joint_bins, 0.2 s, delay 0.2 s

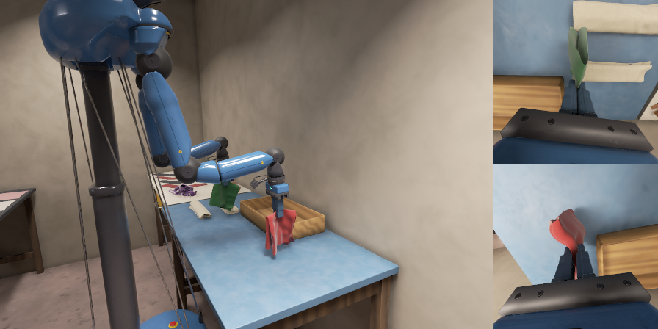R joints 10 7 94 1 -98 -13, 487 -284 166, 5 0 -100, -5 100 0, 11. L joints 5 -1 107 0 -102 -11, 438 246 181, 5 0 -100, 11 99 1, 6. Torso joints 837. Base. Camera 8 -1195 541, 36 92 -17, 93 -37 -4

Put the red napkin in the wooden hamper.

128 127 129 128 128 128 22 128 128 129 128 128 128 13 128 131 128 128
